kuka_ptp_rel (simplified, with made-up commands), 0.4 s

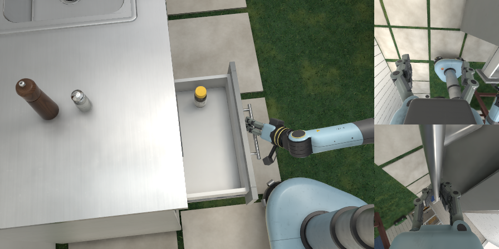R joints -24 4 103 -44 -52 124, 305 -394 646, 48 -58 -66, 82 2 58, 5. L joints 54 0 61 0 -113 0, 611 241 901, -1 0 -100, 0 -100 0, 104. Torso joints 419. Camera 554 9 1853, -3 -33 -94, -99 11 -1

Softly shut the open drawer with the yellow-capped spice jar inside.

R: PTP_REL {A1 11.70, A2 -0.47, A3 -8.62, A4 1.58, A5 -1.72, A6 -3.28}
R: GRIP(0.1)
L: PTP_REL {A1 -0.03, A2 0.00, A3 0.05, A4 0.00, A5 -0.02, A6 0.00}
